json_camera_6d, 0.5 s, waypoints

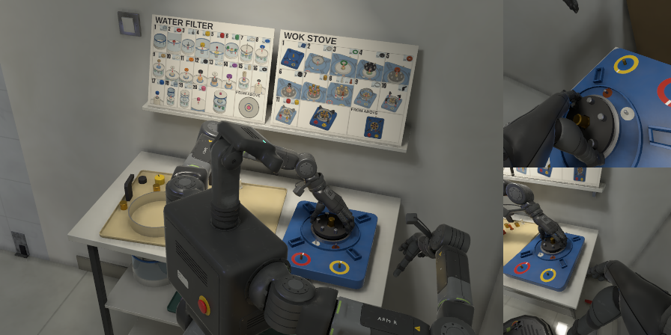R 406 254 1615, -50 67 56, 36 -42 83, 96, tips 15 -12 123, 21 106 124, 4 106 125, -13 107 122, -28 104 102. L 247 189 1938, -6 81 59, -90 -29 31, 96, tips 15 1 125, 21 -120 115, 4 -122 115, -13 -116 115, -28 -114 95. Base. Camera 1309, 0 -83 -56
{"right": {"position": [0.406, 0.254, 1.615], "rotation": [-0.787, -0.616, 0.032, 0.363, -0.421, 0.831], "gripper": 0.096, "thumb": [0.015, -0.012, 0.123], "index": [0.021, 0.106, 0.124], "middle": [0.004, 0.106, 0.125], "ring": [-0.013, 0.107, 0.122], "little": [-0.028, 0.104, 0.102]}, "left": {"position": [0.247, 0.189, 1.938], "rotation": [-0.423, 0.516, -0.745, -0.904, -0.292, 0.312], "gripper": 0.096, "thumb": [0.015, 0.001, 0.125], "index": [0.021, -0.120, 0.115], "middle": [0.004, -0.122, 0.115], "ring": [-0.013, -0.116, 0.115], "little": [-0.028, -0.114, 0.095]}, "base": [0.000, 0.000, 0.000]}

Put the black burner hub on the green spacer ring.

{"right": {"position": [0.406, 0.254, 1.614], "rotation": [-0.788, -0.615, 0.033, 0.364, -0.422, 0.831], "gripper": 0.096, "thumb": [0.015, -0.012, 0.123], "index": [0.021, 0.106, 0.124], "middle": [0.004, 0.106, 0.125], "ring": [-0.013, 0.107, 0.122], "little": [-0.028, 0.104, 0.102]}, "left": {"position": [0.246, 0.190, 1.938], "rotation": [-0.423, 0.512, -0.748, -0.904, -0.298, 0.307], "gripper": 0.096, "thumb": [0.015, 0.003, 0.125], "index": [0.021, -0.121, 0.114], "middle": [0.004, -0.123, 0.114], "ring": [-0.013, -0.117, 0.114], "little": [-0.028, -0.115, 0.095]}, "base": [0.000, 0.000, 0.000]}
